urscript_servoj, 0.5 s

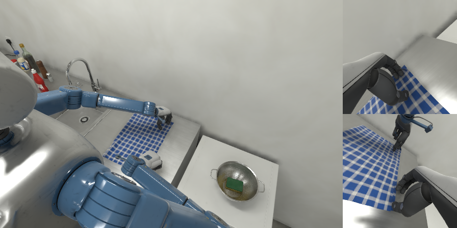R joints 23 38 -77 127 -8 -92 88, 455 -93 82, 3 1 -100, 98 -17 2, 40, tips 22 36 177, 33 97 178, 9 97 178, -14 57 94, -30 56 85. L joints 58 21 -88 79 27 -56 66, 803 -11 82, 0 -1 -100, -98 17 0, 52, tips 22 -28 176, 33 -101 178, 9 -102 177, -14 -57 94, -30 -56 85. Torso joints 636. Camera -10 -437 1149, 63 29 -72, 45 -89 3
servoj([0.3937, 0.6687, -1.3405, 2.2197, -0.1456, -1.6115, 1.5391]) # right
rq_move(181) # right
set_thumb([0.022, 0.036, 0.177]) # right
set_index([0.033, 0.097, 0.178]) # right
set_middle([0.009, 0.097, 0.178]) # right
set_ring([-0.014, 0.057, 0.094]) # right
set_little([-0.030, 0.056, 0.085]) # right
servoj([1.0152, 0.3582, -1.5281, 1.3836, 0.4715, -0.9776, 1.1585]) # left
rq_move(157) # left
set_thumb([0.022, -0.028, 0.176]) # left
set_index([0.033, -0.101, 0.178]) # left
set_middle([0.009, -0.102, 0.177]) # left
set_ring([-0.014, -0.057, 0.094]) # left
set_little([-0.030, -0.056, 0.085]) # left
set_torso([0.636])

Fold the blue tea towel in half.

servoj([0.3872, 0.6666, -1.3494, 2.2100, -0.1689, -1.6059, 1.5483]) # right
rq_move(169) # right
set_thumb([0.026, 0.030, 0.178]) # right
set_ring([-0.014, 0.057, 0.093]) # right
set_little([-0.030, 0.055, 0.085]) # right
servoj([1.0157, 0.3566, -1.5274, 1.3790, 0.4737, -0.9761, 1.1552]) # left
rq_move(175) # left
set_thumb([0.022, -0.031, 0.177]) # left
set_index([0.033, -0.102, 0.178]) # left
set_middle([0.009, -0.102, 0.179]) # left
set_ring([-0.014, -0.057, 0.093]) # left
set_little([-0.030, -0.056, 0.084]) # left
